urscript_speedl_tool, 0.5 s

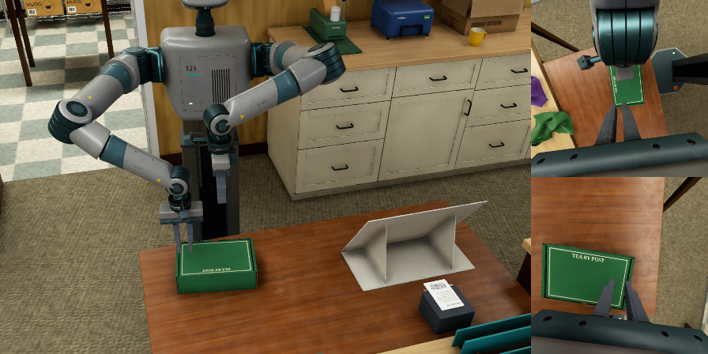R -231 1196 1304, 1 100 0, -99 1 -13, 24. L -109 985 1295, 1 100 0, -13 0 99, 12. Base. Camera 1339, 1 58 82, 100 -2 0

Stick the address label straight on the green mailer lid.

speedl(in_tool([0.003, -0.004, 0.001, 0.00, 0.00, 0.00]), a=5) # right
rq_move(208) # right
speedl(in_tool([-0.005, -0.003, 0.001, 0.00, 0.00, 0.00]), a=5) # left
rq_move(230) # left
set_base([0.114, 0.211, 0.162])
